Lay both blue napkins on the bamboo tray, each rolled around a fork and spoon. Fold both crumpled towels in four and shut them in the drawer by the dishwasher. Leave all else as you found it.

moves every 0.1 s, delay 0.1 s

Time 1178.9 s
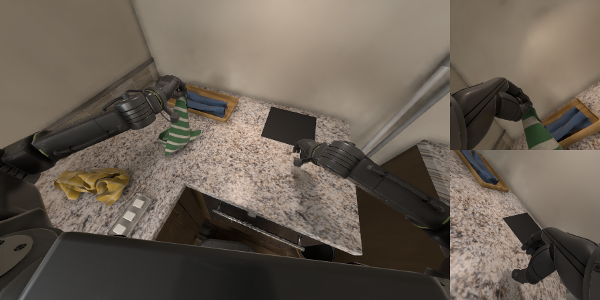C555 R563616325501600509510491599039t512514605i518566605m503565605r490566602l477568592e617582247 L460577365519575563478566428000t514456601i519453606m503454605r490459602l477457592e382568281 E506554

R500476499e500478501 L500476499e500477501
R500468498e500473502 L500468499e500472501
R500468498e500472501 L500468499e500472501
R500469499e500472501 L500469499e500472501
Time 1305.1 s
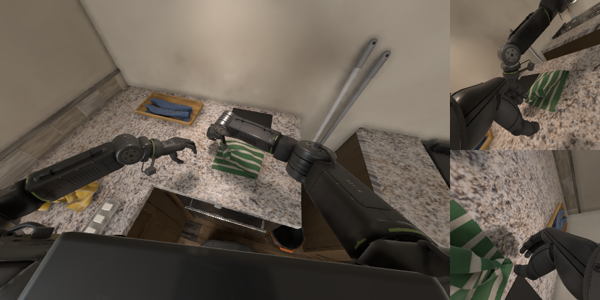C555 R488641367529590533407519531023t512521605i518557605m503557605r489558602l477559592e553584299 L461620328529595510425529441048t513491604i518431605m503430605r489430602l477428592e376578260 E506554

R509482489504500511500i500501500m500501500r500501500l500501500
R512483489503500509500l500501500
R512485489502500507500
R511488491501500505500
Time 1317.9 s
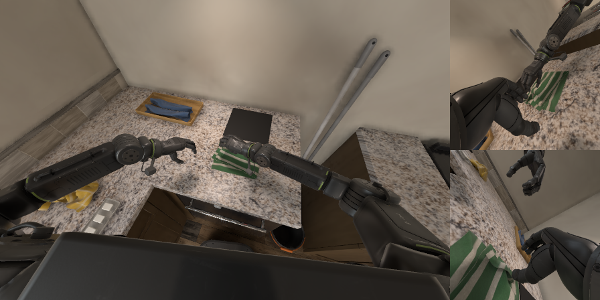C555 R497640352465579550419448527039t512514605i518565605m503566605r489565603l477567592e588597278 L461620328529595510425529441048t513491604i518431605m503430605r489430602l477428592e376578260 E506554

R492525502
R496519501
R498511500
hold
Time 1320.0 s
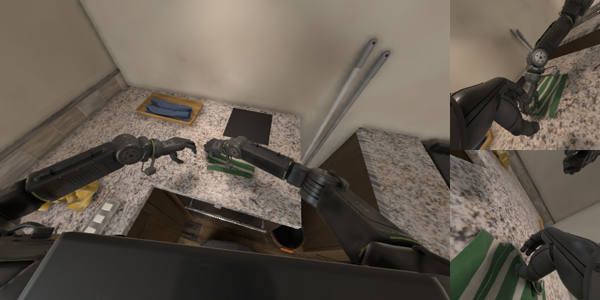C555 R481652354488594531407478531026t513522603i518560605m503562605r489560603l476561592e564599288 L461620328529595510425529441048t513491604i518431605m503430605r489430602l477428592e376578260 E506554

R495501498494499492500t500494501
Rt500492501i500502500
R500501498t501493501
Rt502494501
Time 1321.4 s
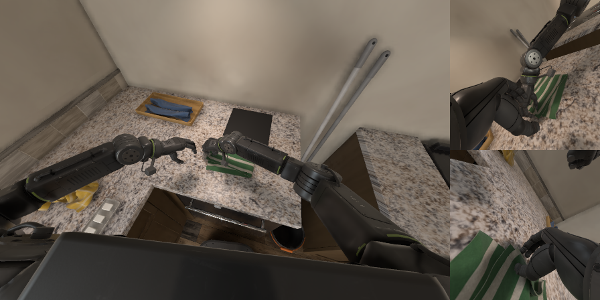C555 R479652354495597525406487532020t513525603i518557605m503557605r489556603l477558592e560597291 L461620328529595510425529441048t513491604i518431605m503430605r489430602l477428592e376578260 E506554

R503499497t500502500i500497500m500496500r500498500l500498500
Rt499501501i500497501r500497500l500497500
Ri500498501m500497501
R502499498t500502501i500496501m500496501r500496500l500495500
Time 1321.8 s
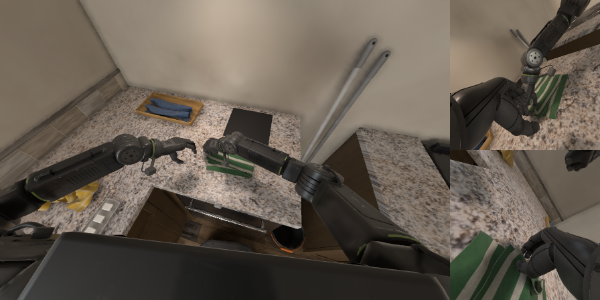C555 R480652354494597525406486532014t513528604i518554605m503554605r489553603l477555592e561597290 L461620328529595510425529441048t513491604i518431605m503430605r489430602l477428592e376578260 E506554

R503499498t500503500i500495500m500496500
Rt500505500i500494500m500495500r500494499l500494500
R503499498t500505500i500493500m500495500r500494499l500494500
Rt500505500i500493500m500495500r500494500l500494500
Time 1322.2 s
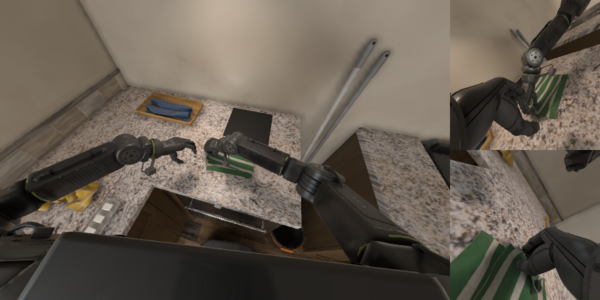C555 R480652353494597525406486532007t513530605i518549606m503550605r489549602l477550592e561597290 L461620328529595510425529441048t513491604i518431605m503430605r489430602l477428592e376578260 E506554

R502500498t500505500i500493499m500495500r500495500l500494500
Rt500506500i500493498m500495500r500495500l500494500
Rt500507499i500494498m500494500r500495500
Rt500503499m500494499
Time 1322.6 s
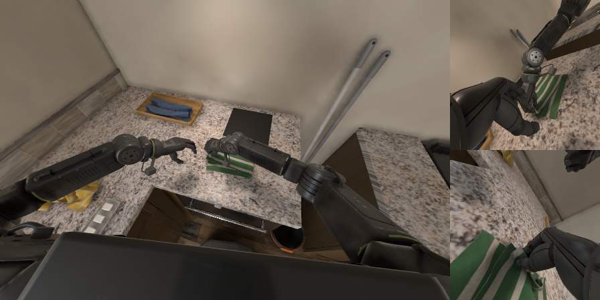C555 R480652353494597525406486532000t513532606i518544606m503545606r489542602l476542592e562597290 L461620328529595510425529441048t513491604i518431605m503430605r489430602l477428592e376578260 E506554

Rt501513496i499493497m500496498
Rt502527489i498486494m501494496
Rt505539480i497480490m501491494
Rt505540476i498477488m501489493
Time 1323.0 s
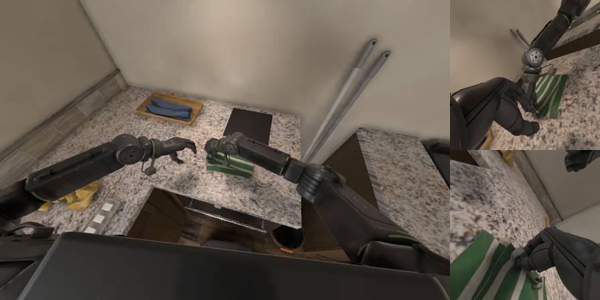C555 R480652353494597525406486532000t513534606i517544606m503543606r489538602l476540592e562597290 L461620328529595510425529441048t513491604i518431605m503430605r489430602l477428592e376578260 E506554

hold
hold
Rt504538477
hold
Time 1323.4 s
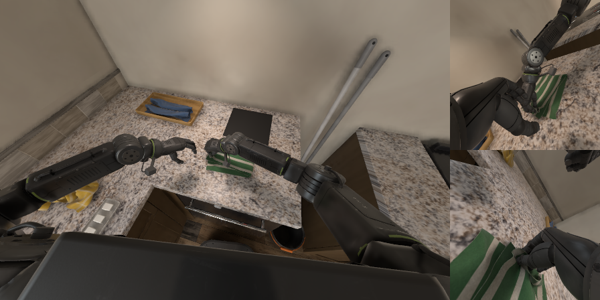C555 R480652353494597525406486532000t514536605i519544606m506544606r489538602l476540592e562597290 L461620328529595510425529441048t513491604i518431605m503430605r489430602l477428592e376578260 E506554

hold
hold
hold
hold
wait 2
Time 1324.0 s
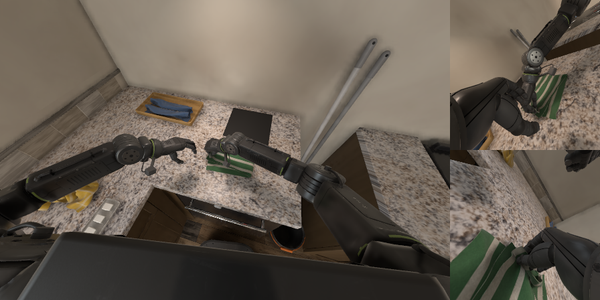C555 R480652353494597525406486532000t515536605i518545606m507545606r489538602l476540592e562597290 L461620328529595510425529441048t513491604i518431605m503430605r489430602l477428592e376578260 E506554

hold
hold
hold
R501496498
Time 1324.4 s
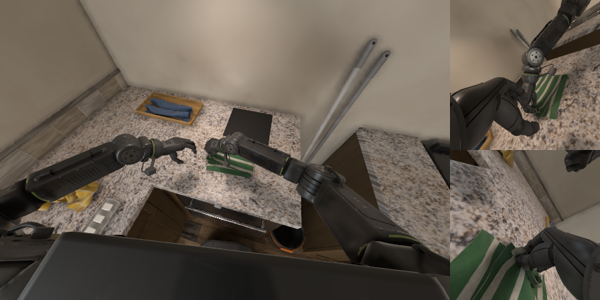C555 R480652353494597525406486532000t514536605i518545606m507545606r489538602l476540592e562597290 L461620328529595510425529441048t513491604i518431605m503430605r489430602l477428592e376578260 E506554

R501493497
R500489496500499500500
R500488494
R498488492
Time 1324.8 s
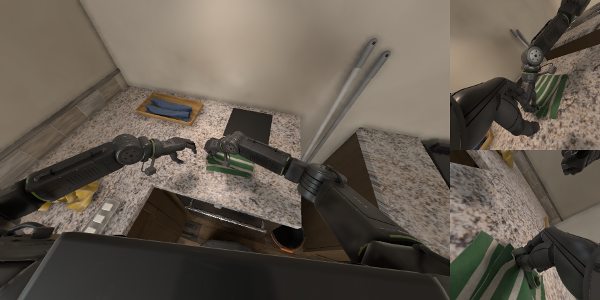C555 R481650353494597525406486532000t514536605i518545606m507545606r489538602l476540592e563597290 L461620328529595510425529441048t513491604i518431605m503430605r489430602l477428592e376578260 E506554

R498490490
R497493489
R496495489
R497497490
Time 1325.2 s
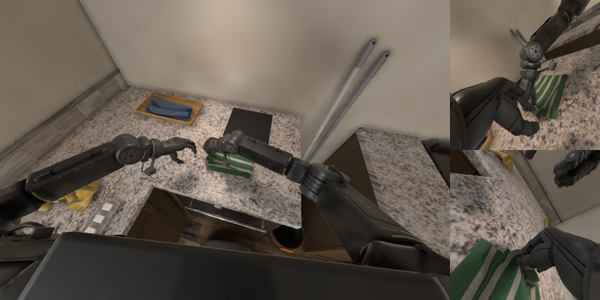C555 R480647350494597525406486531000t514536605i518545606m507545606r489538602l476540592e564597290 L461620328529595510425529441048t513491604i518431605m503430605r489430602l477428592e376578260 E506554

R497498492
R499499494
hold
hold
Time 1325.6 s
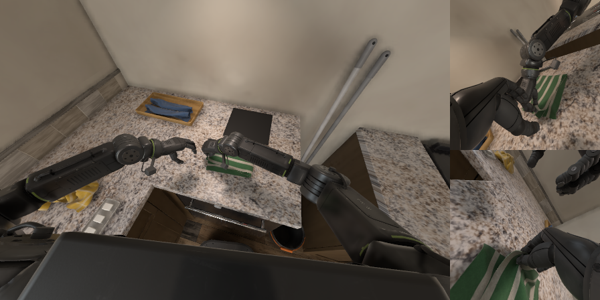C555 R478646348494597525406486531000t515536605i518545606m507545606r489538602l476540592e564598289 L461620328529595510425529441048t513491604i518431605m503430605r489430602l477428592e376578260 E506554

hold
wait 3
R502499499
hold
Rm497487493
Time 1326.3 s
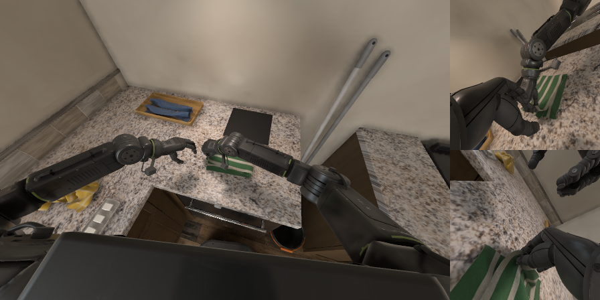C555 R478646347494597525406486531000t514536605i518545606m507545606r489538602l476540592e564598289 L461620328529595510425529441048t513491604i518431605m503430605r489430602l477428592e376578260 E506554

hold
hold
hold
hold
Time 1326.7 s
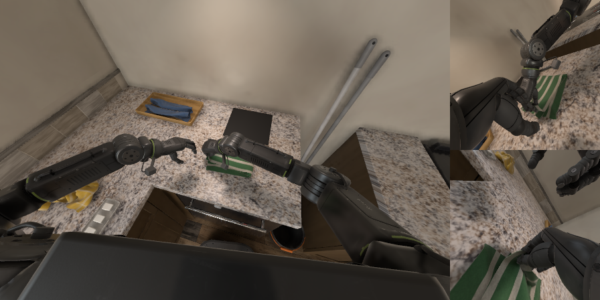C555 R479646347494597525406486531000t514538605i518545606m503543606r489538602l476540592e565598289 L461620328529595510425529441048t513491604i518431605m503430605r489430602l477428592e376578260 E506554

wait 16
R500500498499500498500 L495498496
R499501496498500496500 L489496493
R498502494497500493500 L480493490
R497502493496500490500 L474492488500500499500
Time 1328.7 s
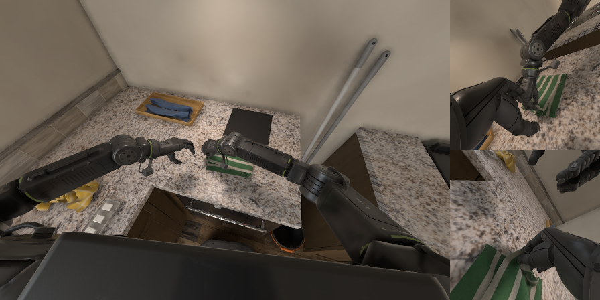C555 R478647347496597524406489531000t514538605i518545606m503543606r489538602l476540592e564597289 L459619327529595510425529441048t513491604i518431605m503430605r489430602l477428592e375576259 E506554

R497502493495500489500t504535478 L472491487
R497503494495500488500 L473492488
R498504496495501488500 L475492490
R498504497495501488500 L477493491
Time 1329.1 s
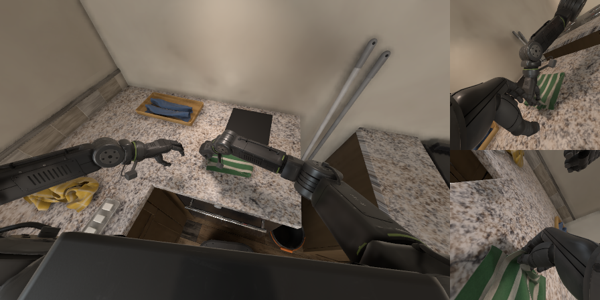C555 R478648345509598518405502531000t514539605i518546606m503543606r489538602l476540592e560596292 L450617323530595511425530441048t513491604i518431605m503430605r489430602l477428592e371560256 E506554

R498503498495500488500 L478494492
R498504498495500488500 L479495493
R497504498495500488500 L480495495
R497504499495500488500e475485509 L482495495
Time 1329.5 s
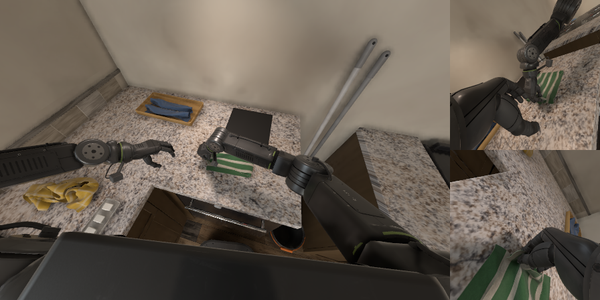C555 R477650344522597512407517531000t514539604i518546607m503543605r489538602l476540592e553593294 L442615321530595511425530440048t513491604i518431605m503430605r489430602l477428592e369546254 E506554

R496503499496500489500e475484509 L485496496
R497503500497500490500e477484508 L488497496
R498502499497500492500 L491498498
R500501499498500494500 L494498498
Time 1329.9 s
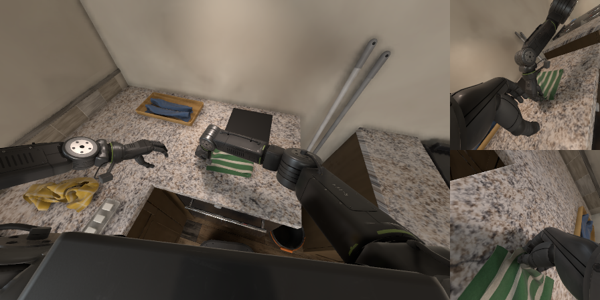C555 R476651345534594508410531530000t514539604i519546607m503543605r489538602l476540592e546588297 L437614320530595511426530440048t513491604i518431605m503430605r489430602l477428592e370542251 E506554

R500500499
hold
hold
hold
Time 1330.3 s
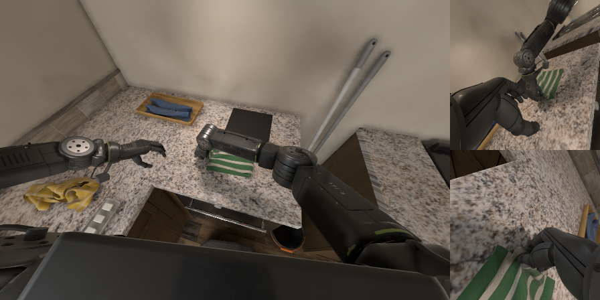C555 R476652345538592506411535529000t514539604i519546607m503543605r489538602l476540592e542587297 L436614320530595510425530440048t513491604i518431605m503430605r489430602l477428592e369541250 E506554

Rt504531481i497477489m501491495r500501500l500501500
R500500499500500501500t501518491i498485494m501495497r500503500l500503500
R499500499501500502500t500497499i499499498m501505499r500509500l500508500
R498500499501500504500t499495500i499497498m502502500r500505500l500505500
R497499499502500506500t499489500i498504498m501508500r500509500l500508500
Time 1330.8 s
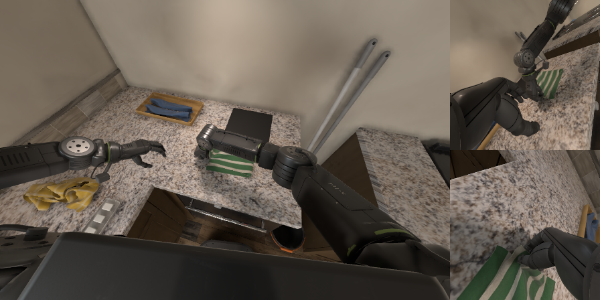C555 R476652345537593507411534529000t513538604i519547606m503545605r489543602l476544592e542587297 L436614320530595510425530440048t513491604i518431605m503430605r489430602l477428592e370541250 E506554

R496499500502500507500t500492501i499501499m501503501r500503500l500503500
R494500501503500509500t500489500i499507499m501508500r500507500l501506500
R492500502504500511500t500496500i500503500m500503500r500503500
R490500502505501513500t500494500i500508501m500507500r500508500l500506500
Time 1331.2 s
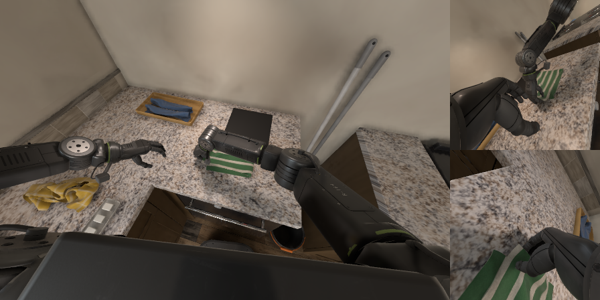C555 R474652345529595509408525530011t512527604i517550605m504551605r489550602l477550592e544588297 L436614320530595510425530440048t513491604i518431605m503430605r489430602l477428592e369541250 E506554

R489499503505501514500t500498500i500503501m499503500r500504500l500505500e507504498
R488500503504500512500t500493500i500508500m500507500r500508500l500509500
R488499503503500509500t500498500i500502500m500502500r500502500l500504500
R488499502502500506500t500495500i500505500m500505500r500505500l500506500
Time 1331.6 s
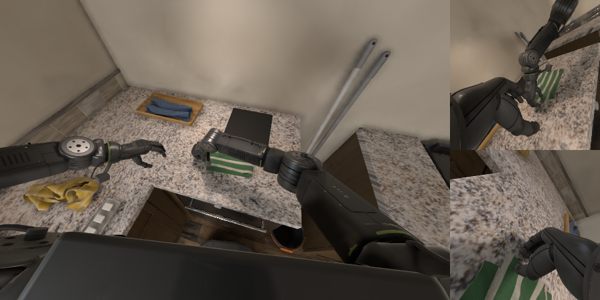C555 R469652347515598514406510532023t512522604i517557605m503557605r489557602l477558592e546590296 L436614320530595510425530440048t513491604i518431605m503430605r489430602l477428592e369541250 E506554

R489499502501500504500
R491499502
R494499501
R497498500501500501500
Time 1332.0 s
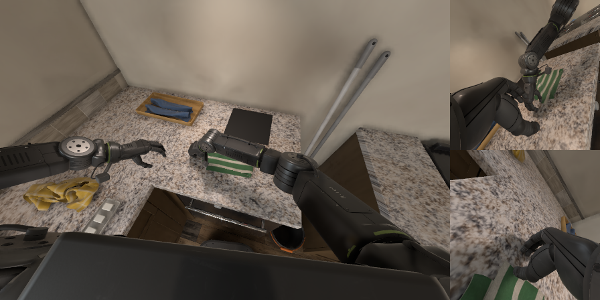C555 R465652348511598515405506532029t512519604i517560605m503561605r489561602l477562592e544591295 L436614320530595510425530440048t513491604i518431605m503430605r489430602l477428592e370541250 E506554

hold
R500499499
hold
hold
hold
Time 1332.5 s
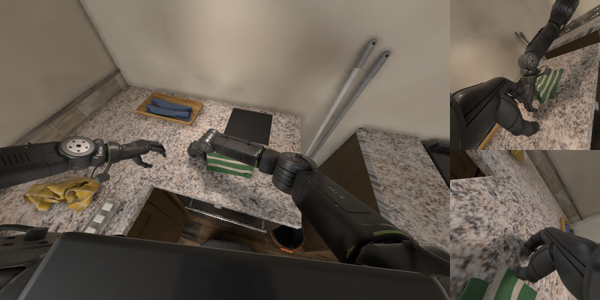C555 R464652348510598515405505532030t512518604i517560605m503561605r489561602l477563592e543591295 L436614320530595510425530440048t513491604i518431605m503430605r489430602l477428592e369541250 E506554

R499490499502500503500t500498500i500502500m500502500r500502500l500502500
R498480499504500506500e512494505
R501468499506500510500t500497500i500503500m500503500r500503500l500503500
R508461497508500512500
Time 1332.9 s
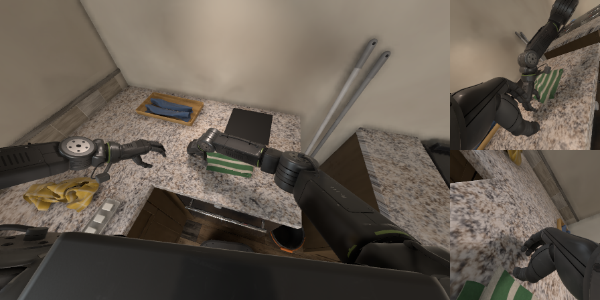C555 R464648348507598518405501532033t512517604i517562605m503562605r489562602l477564592e545590296 L436614320530595510425530440048t513491604i518431605m503430605r489430602l477428592e370541250 E506554

R523459494511500513500t501497500i500502500m500502500r500502500l500502500
R538460491512500513500i500502500r500502500l500502500
R549467488511501511500
R555474487508501509500t500499500
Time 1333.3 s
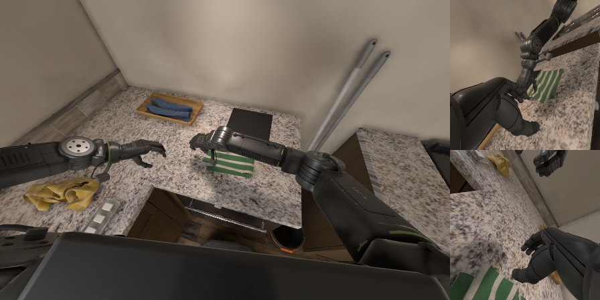C555 R471635347493595530406483531038t513514604i517564605m503565605r489565602l477567592e560590295 L436614320530595510425530440048t513491604i518431605m503430605r489430602l477428592e370541250 E506554

R555483488505501507500
R553489489503500505500
R552494489
R553495489501500502500
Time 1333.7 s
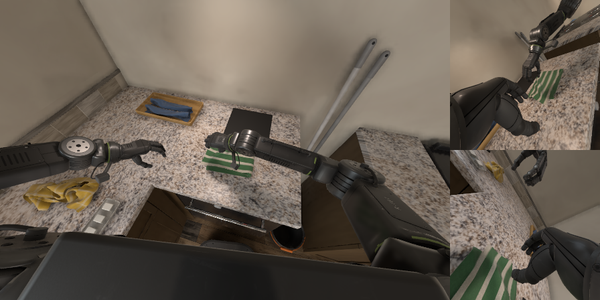C555 R488629344486592536408474530039t513514604i517565605m503565605r489565602l477567592e580591289 L435614320530595510425530441048t513491604i518431605m503430605r489430602l477428592e369541250 E506554

R554496489500500502500
R556496488500500502500e545479477
R557497488
R557498488500500501500
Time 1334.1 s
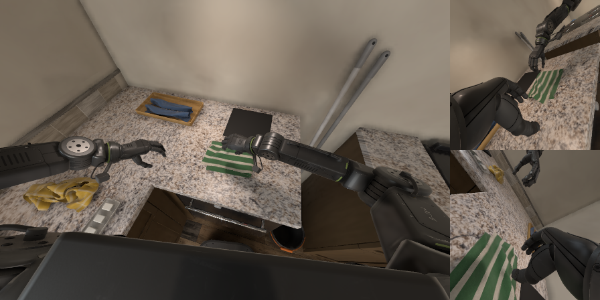C555 R505628340483591537409471530039t513514604i517565605m503565605r489565602l477567592e595586281 L435614320530595510425530440048t513491604i518431605m503430605r489430602l477428592e369541250 E506554

R554499488
R549499489
R540499491
R530499494
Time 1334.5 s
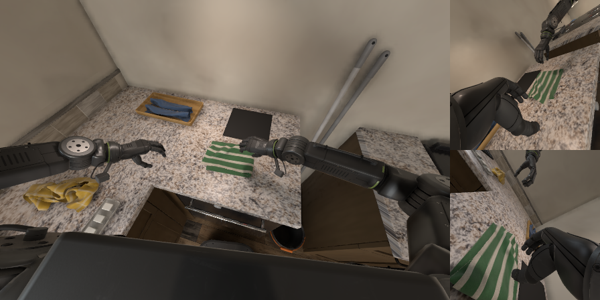C555 R522628337483591537409471530039t513514604i517565605m503565605r489565602l477567592e608578272 L435614320530595510425530440048t513491604i518431605m503430605r489430602l477428592e369541250 E506554

R518500496500500500500
R509500498
hold
hold
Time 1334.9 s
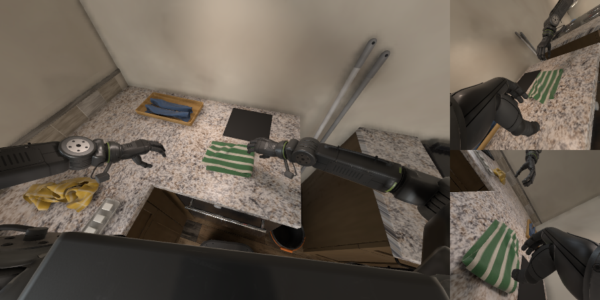C555 R528628336483591537409471530039t513514604i517565605m503565605r489565602l477567592e612574268 L435614320530595510425530440048t513491604i518431605m503430605r489430602l477428592e369541250 E506554

hold
R500504502496498498500
R500509505491497495500
R500517510486494492500
R499523513483493491500
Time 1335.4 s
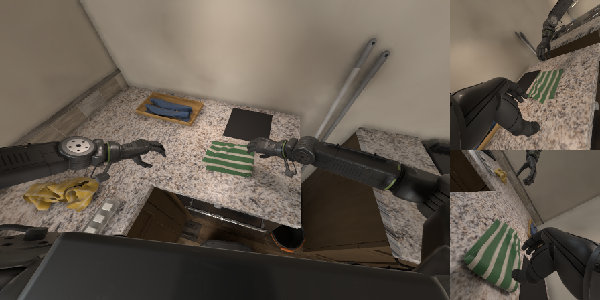C555 R528629337484593533408473530039t513514604i517565605m503565605r489565602l477567592e611573270 L435613320530595510425530440048t513491604i518431605m503430605r489430602l477428592e369541251 E506554

R499527513483493491500
R499529510484494492500
R500530507488495493500
R500531504492497495500
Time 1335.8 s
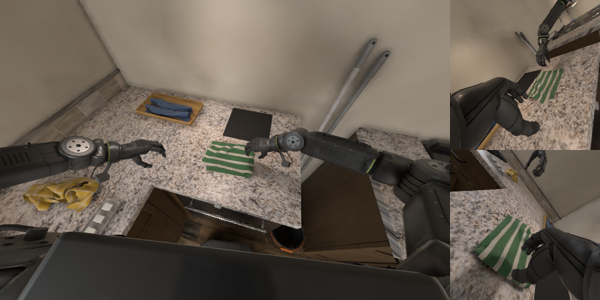C555 R528638340492599514404488526039t513514604i517565605m503565605r489565602l477567592e604574279 L435614320530595510425530440048t513491604i518431605m503430605r489430602l477428592e369541250 E506554

R500531502496498497500e483512510
R501529500
R501523500
R501518499
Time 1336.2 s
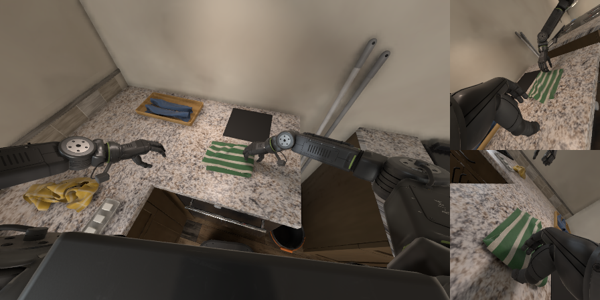C555 R528648342496600506403494524039t513514604i517565605m503565605r489565602l477567592e598579283 L435614320530595510425530440048t513491604i518431605m503430605r489430602l477428592e369541250 E506554

R501511499
hold
hold
hold
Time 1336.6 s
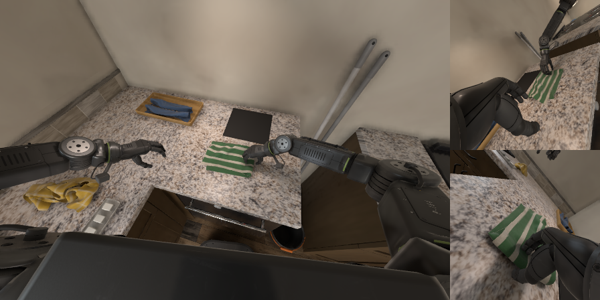C555 R528653342496600506403495524039t513514604i517565605m503565605r489565602l477567592e596581283 L435614320530595510425530440048t513491604i518431605m503430605r489430602l477428592e369541250 E506554

hold
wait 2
R500501498
R500502499
R500503499
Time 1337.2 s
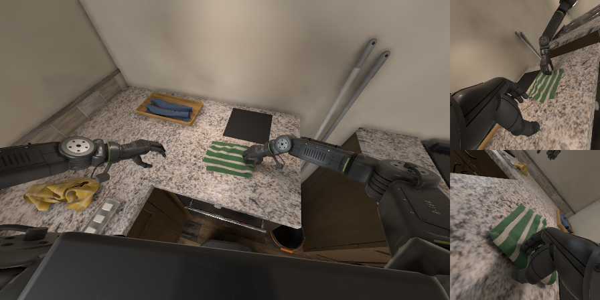C555 R528653342496600506403495524039t513514604i517565605m503565605r489565602l477567592e596581283 L435614320530595510425530440048t513491604i518431605m503430605r489430602l477428592e369541250 E506554

hold
R501502499
hold
Rm500501500
hold
Ri501501500
hold
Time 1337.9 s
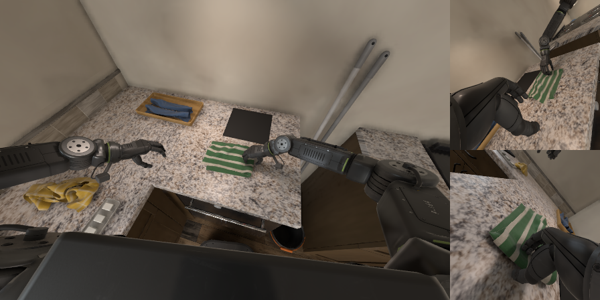C555 R528654342496600506403495524039t513514604i518565605m503565605r489565602l477567592e596582283 L435614320530595510425530440048t513491604i518431605m503430605r489430602l477428592e369541251 E506554

hold
R500502499499500498500
R500502499499500496500
R500502499499500495500t500503500i500499500m500499500r500495500l500496500
R500502498t500510499i500495500m500497500r500494500l500494500
R500502499t501519496i499490499m500495499
